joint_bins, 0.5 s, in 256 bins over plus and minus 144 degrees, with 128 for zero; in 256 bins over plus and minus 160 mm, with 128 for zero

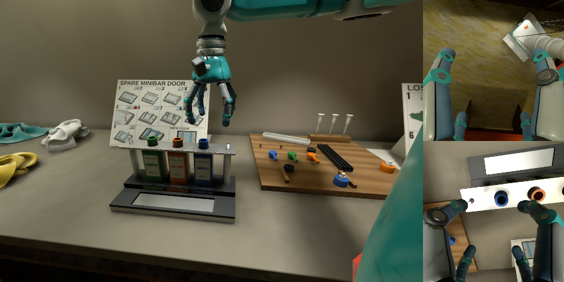R joints 72 80 -69 114 95 -85 65, 412 -346 1006, -1 -2 -100, 97 -25 0, 91, tips 0 -54 123, 52 0 124, 0 50 123, -49 0 123. L joints 89 78 -44 114 -61 115 -25, 347 299 1223, 0 0 -100, 0 -100 0, 126, tips 0 73 123, 73 0 123, 0 -73 123, -73 0 123. Torso joints 477. Base. Head -46 23. Camera 141 -66 1106, 64 -66 -39, -72 -70 0

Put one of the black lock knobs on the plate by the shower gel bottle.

120 141 128 133 128 135 85 115 128 138 128 114 128 128 128 114 128 141 128 128 128 128 128 128 128 128 128 255 128 128 128 128 128 128 128 128 128 128 128 128 128 128 128 128 128 128
